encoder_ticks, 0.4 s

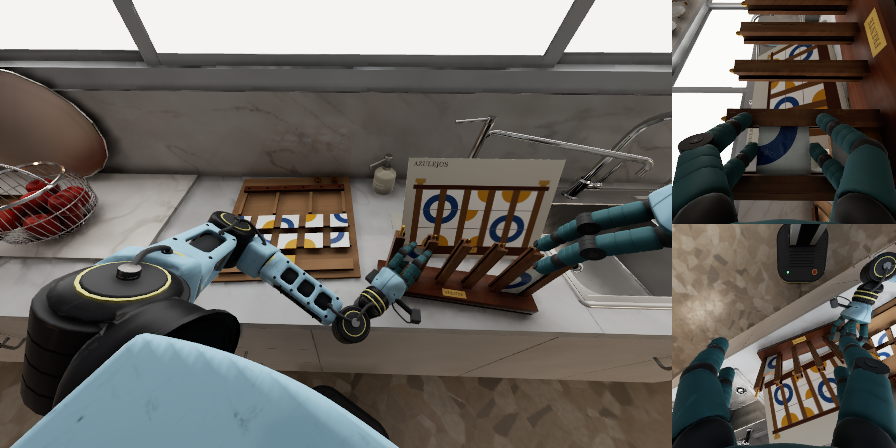R joints -37 135 68 110 -51 94 150, 380 -159 1306, 0 0 -100, 0 100 0, 112, tips 19 -66 131, 19 66 131, -19 66 131, -19 -66 131. L joints 48 38 -103 117 -53 -76 105, 470 34 1064, 96 -27 1, 1 0 -100, 66, tips 18 41 131, 19 -41 131, -19 -36 131, -19 36 131. Torso joints 834. Base. Head 32 49. Camera 120 41 1532, 56 35 -75, 52 -85 0
1624,3589,2823,3305,1473,3122,3756,112,19,-66,131,19,66,131,-19,66,131,-19,-66,131,2597,2477,876,3384,1442,1188,3246,66,18,41,131,19,-41,131,-19,-36,131,-19,36,131,834,0,0,2048,2407,2602

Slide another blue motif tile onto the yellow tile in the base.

1625,3588,2824,3306,1474,3122,3757,112,19,-66,131,19,66,131,-19,66,131,-19,-66,131,2577,2464,867,3387,1424,1166,3238,66,18,41,131,19,-41,131,-19,-31,131,-19,30,130,834,0,0,2048,2406,2602
